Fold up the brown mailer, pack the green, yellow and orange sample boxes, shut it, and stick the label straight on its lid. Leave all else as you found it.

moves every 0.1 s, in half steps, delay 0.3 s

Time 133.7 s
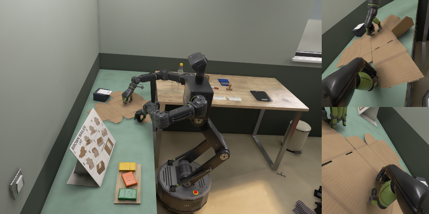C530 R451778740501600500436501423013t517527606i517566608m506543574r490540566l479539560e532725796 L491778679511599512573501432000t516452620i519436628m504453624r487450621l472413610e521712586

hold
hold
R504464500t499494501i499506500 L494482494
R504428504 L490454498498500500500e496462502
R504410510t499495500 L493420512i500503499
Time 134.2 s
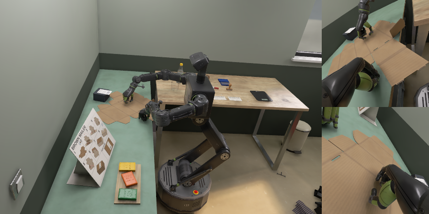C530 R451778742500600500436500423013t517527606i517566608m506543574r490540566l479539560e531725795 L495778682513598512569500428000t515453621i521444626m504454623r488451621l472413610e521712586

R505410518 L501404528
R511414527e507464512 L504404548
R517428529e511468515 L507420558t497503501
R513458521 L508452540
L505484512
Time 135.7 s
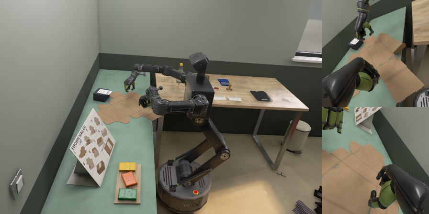C530 R453752748500600500436500423021t516521606i517572608m506543574r490540566l479539560e533715799 L494753693513599511569499428000t515453621i521444626m504453624r487449621l472412609e517696594

Lt498501500
Lt498505501i500498501
Lt497520505i500482504m501506489r501506495l501502500
Lt494543505i498468502m501510470r503515477l505526500
Lt495550503i497459498m501506460r503513459l507547482
Lt498543497i496471496m500498463r501504455l507545460
Lt503525496i496480495m501494479r500497472l502525453
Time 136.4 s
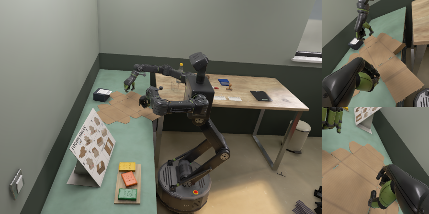C530 R453752747500600500436500423021t516521606i517572608m506543574r490540566l479539560e533715799 L494753693513599511569499428001t516461623i521434629m505456619r488453618l472414610e517696594

Li497489496r500496489l501504469
Lt502505499m501498497r500500497l500497487
L502498500t501496501i499501500r500499496l500498494
L503498514498498502500t500484500i499511500
L506500534496494504500t500483498
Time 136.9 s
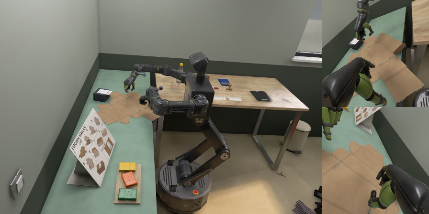C530 R453752747500600500436500423021t516521606i517572608m506543574r490540566l479539560e533715799 L494753693513599511569499428068t513512623i516400626m506457576r490461570l479463565e517696594

L506502546496494506500t500486494
L506502548496494506500t501487488i500507489
L508502546496492506500t502488486i501511482e483488557
L508500544494492506500t502487489i501510484
L508500544494494506500t502487494i502509491
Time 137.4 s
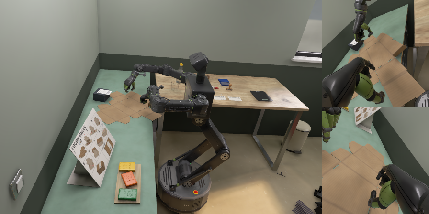C530 R453752747500600500436500423021t516521606i517572608m506543574r490540566l479539560e533715799 L494753701510599508572499430046t514494620i515410625m506456574r490460567l478461559e513695604

L508502544496494506500t501492498i502510498
L506502546496494506500t500495499i501510499
L506502546496492506500t500500499i500505499
L508502544496492506500i500504500
L508502544494494508500t500501500
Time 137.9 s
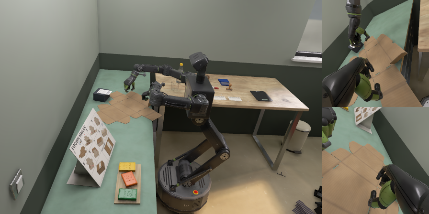C530 R453752747500600500436500423021t516521606i517572608m506543574r490540566l479539560e533715799 L495754713505600504576499435019t517476607i517428608m506456574r490460567l478461559e510693621

L506502546494494508500t500498500e499518562
L508502546496494506500t500496500e499534558
L508502546496494506500t500498500i500503499r500499499e501540556
L506500544496492506500t500499500i500500499e505538558
L506500546496492506500t500499499i500502499e511532565
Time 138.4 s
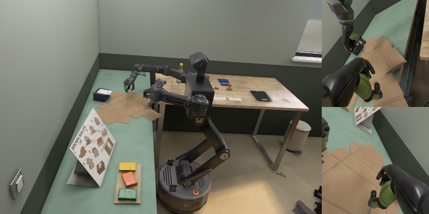C530 R453752747500600500436500423021t516521606i517572608m506543574r490540566l479539560e533715799 L496756726499600498580499440015t517476606i517434608m506456574r490460567l478461559e509696637

L508504544494494506500t501499500i500499500e513524561
L507516530496496504500e510526540
Re498502498 L501530512e505540518
L502530498e502544506
L502506496e500516500
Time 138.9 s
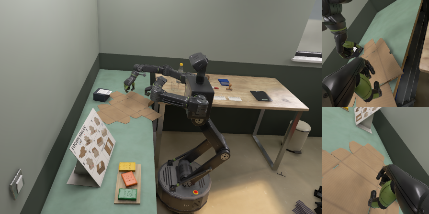C530 R453752748500600500436500423021t516521606i517572608m506543574r490540566l479539560e533714799 L498757739495600493584500445012t517473606i518435607m506456574r490459566l478461559e512703652

Re500500500
R504496498
L502496500
L502504498
L502516504e504530506
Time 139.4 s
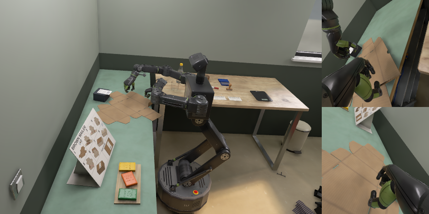C530 R453752747500600500436500423021t516521606i517572608m506543574r490540566l479539560e533715799 L497761739495600493584501446012t518473606i518434607m506456574r490459566l478461559e512708652

L504536510e507552512
L504544510500498502500e511560515
L502538502e510554504
L502522498e506532500
Le502512498
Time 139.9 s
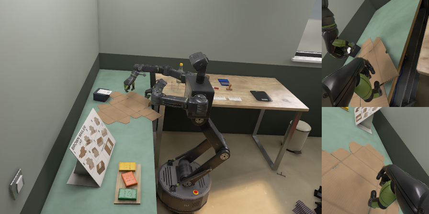C530 R453752747500600500436500423021t516521606i517572608m506543574r490540566l479539560e533715799 L498767741495600493584500446012t518473606i518434607m506456574r490459566l478461559e513717654

L502498498
hold
Lt500496500i500503500
L502498498t500495500i501504500
Li501504500
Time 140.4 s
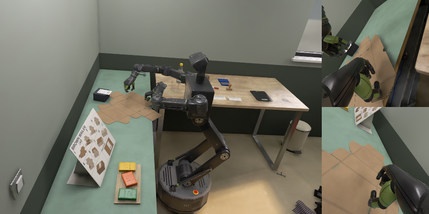C530 R453752747500600500436500423021t516521606i517572608m506543574r490540566l479539560e533715799 L498771741494600493584501446012t518473606i518434607m506456574r490459566l478461559e514721654

Li501505500
Lt500498500i500504500
Li500504500
Lt500498500i500505500
Lt499497500
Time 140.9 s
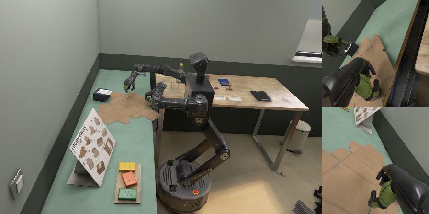C530 R453752747500600500436500423021t516521606i517572608m506543574r490540566l479539560e533715799 L498771742494600493584501446004t518467606i519440608m506456574r490459566l478461559e514721654

Lt500497500i501505500
Lt500497500i501505500
Lt500497500
Lt500497500i500503500
Lt500496500
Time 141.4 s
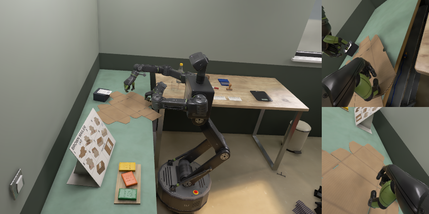C530 R453752747500600500436500423021t516521606i517572608m506543574r490540566l479539560e533715799 L498771742494600493584501446000t517464606i519446608m506456574r490459566l478461559e514721654

Lt500496500
Lt500495500
Lt500498498i500503498m500500499
Lm500500497r500500498l501500498
Lt501498498i501504498r500500497
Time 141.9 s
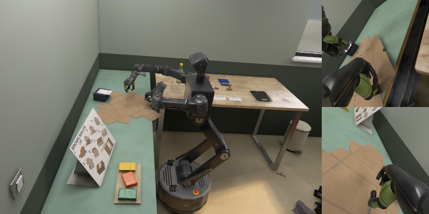C530 R453752747500600500436500423021t516521606i517572608m506543574r490540566l479539560e533715799 L498771741494600493584501446000t517460607i519448608m506456574r490459566l478461559e514721654

Lm500500497l500500497
Lm500500497r500500497
Lm500500497l500499498
Lt500498499i500502499r499499498
hold
hold
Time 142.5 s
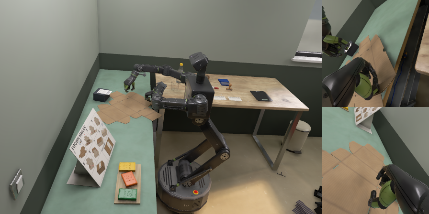C530 R453752747500600500436500423021t516521606i517572608m506543574r490540566l479539560e533715799 L498771741494600493584501446000t517460606i520449608m506456570r490460562l478461556e514721654

hold
Li500501499
L502498496
Lt500499499
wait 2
R508498494500498502500 L502488498
R515500489498496502500 L502478498
R519500487498494502500 L502470498
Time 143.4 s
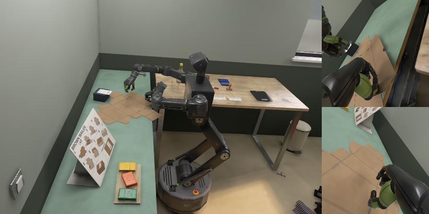C530 R453752747500600500436500423021t516521606i517572608m506543574r490540566l479539560e533715799 L498771741494600493584501446000t517460606i519449608m506456568r490459561l479460555e514721654

R519500489498494502500 L504468496
R517502489496494502500 L507478482500504500500
R517502487496494502500 L510492466500508500500
R517500487498494502500 L510498456500512500500t501498499
R517500487498494502500 L512498450500514500500
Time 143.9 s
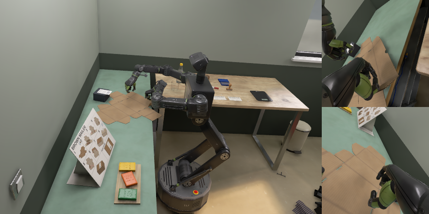C530 R456753745499600498440498420021t516521606i517572608m506543574r490540566l479539560e535716801 L498765741494600493584501446000t517461606i519449608m506456568r490459561l479460555e513718652

R517500489498494502500 L512498445500514500500
R517500489498494502500 L513498441500514498500t500498499e491500438
R517500489496494502500 L511498434500516498500e493494432
R519502489496494500500 L509498428500518500500
R517502489498494500500 L507498426500518500500
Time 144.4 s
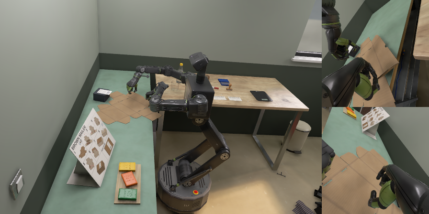C530 R460754742497600495444495417021t516521606i517572608m506543574r490540566l479539560e537717802 L500765728493600494577502436000t518461606i519449608m506456568r490459561l479460555e510719637

R517502487498494502500 L505498422500518500500
R517500487498494502500 L502498420500520500500
R517500489498494502500 L498498418500520498500
R519500489496494502500 L496498418498520498500e524486407
R519502489496494502500 L492498418498520500500e530482407
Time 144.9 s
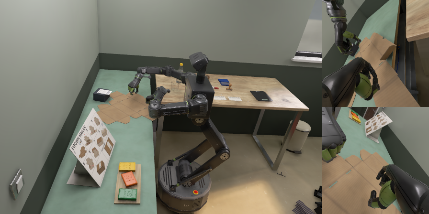C530 R464755739496600492449492414021t516521606i517572608m506543574r490540566l479539560e539718803 L502765708492600496565502424000t517460606i519449608m506456568r490459561l479460555e511719613

R517502489498494502500 L488498417500520500500i500502499e538486410
R517500489498494502500 L486500417500520498500e542486418
R517500489496494502500e506498504 L482498419500520498500
R517500489496494502500 L481498425500520500500
R517500489498494502500 L477498429500520500500
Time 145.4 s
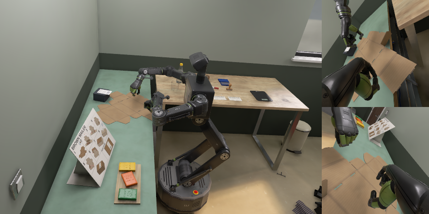C530 R468756736495599490454488412021t516521606i517572608m506543574r490540566l479539560e541719805 L499765686492600497550501413000t517460606i519449608m506456568r490459561l479460555e520715587

R517502489498494500500 L477500431500518500500
R517502489498492502500 L477498437500516500500
R517502489498492502500 L477498441500516500500
R517502489496494502500 L476498447500516500500
R517500489496494502500 L478498453500514500500
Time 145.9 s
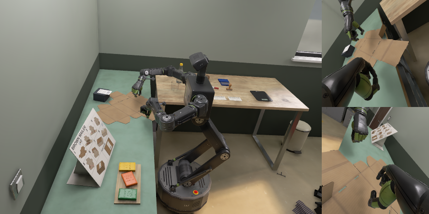C530 R472756733495599486460485410021t516521606i517572608m506543574r490540566l479539560e543719806 L493765667491600499534502406000t517461606i519449608m506456568r490459561l479460555e532713573

R517500489498494502500 L480498459498512500500
R517502489498494500500 L484500465498510500500
R517502489498494500500 L491512480
R517500489498494502500 L498524494
R517500489496494502500 L502526500
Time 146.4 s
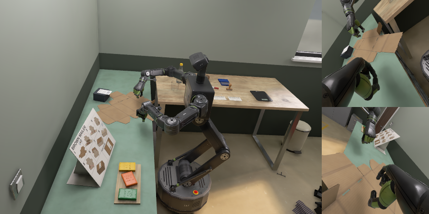C530 R476757730494598483466482408021t516521606i517572608m506543574r490540566l479539560e544720806 L487765654491600500521501402000t517461606i519449608m506456568r490459561l479460555e537713568

R516502491496494502500 L502522500
L502512500
R504498498
hold
hold
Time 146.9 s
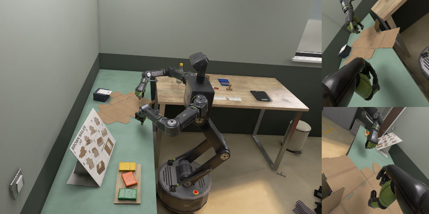C530 R480758728494598480471479407021t516521606i517572608m506543574r490540566l479539560e546720807 L486771652492600499520501402000t517461606i519449608m506456568r490459561l479460555e537716568

R488494507502500500500 L529478523506492500500t500500499i500499499e504486494
R471492517504500498500 L556458547512482499500t500507502i499491501m500500502r500500502l500500501
R467490521506500498500 L568450557512480499500t499515502i497481501m500501504r500501504l501502503
R467492519506500498500 L568452557512480499500t499518500i498483500r500501505l500501504
R465490520506500500500 L568452557514480499500t499511498i498486499m500501503l501501503
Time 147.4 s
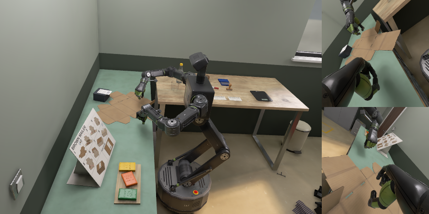C530 R477757730494598482471481406021t516521606i517572608m506543574r490540566l479539560e544720806 L491767657492600503526505404000t517462606i519447607m506456569r490459561l478460555e538714567

R465490520506500498500 L566454557514478499500t500507499m500500502l500500502
R465490518506500498500 L549458564512478499500t500502500m500499502
R465490518506500500500 L531466573510478498500i500499500
R467492521506500498500 L518484581506478502500
R467492521506500498500 L512498589504476506500
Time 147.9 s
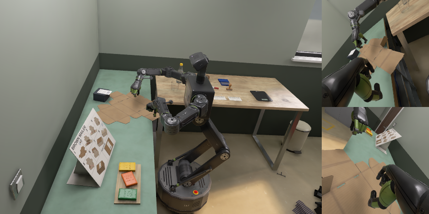C530 R467756735496599487471486405021t516521606i517572608m506543574r490540566l479539560e537720802 L508755674491599513544516412022t516479606i517427607m506457574r490460566l479461560e533712571

R467492519506500498500 L502504592504476506500
R467490519506498500500 L494506596502476506500e439518621
R467490521506500500500 L490508596502476508500e450514626
R467490519506500498500 L488506596502476510500e464514629
R467490519506500498500 L488506596502476508500e478514629
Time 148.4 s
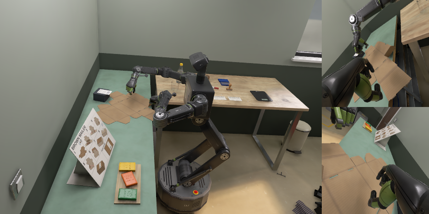C530 R457754741497600492471491405021t516521606i517572608m506543574r490540566l479539560e531719796 L509754699485598514562520424022t516479606i517427608m506456574r490460566l478461560e515718598

R467490519506500500500 L488506596502476508500e488510626
R465490518506500500500 L488508598502476508500e500508628
R465490516506500498500 L488512594502476508500e509510617
R467490517506500498500 L491528574502480506500
R469492517506500500500 L494542548502488504500e519536557
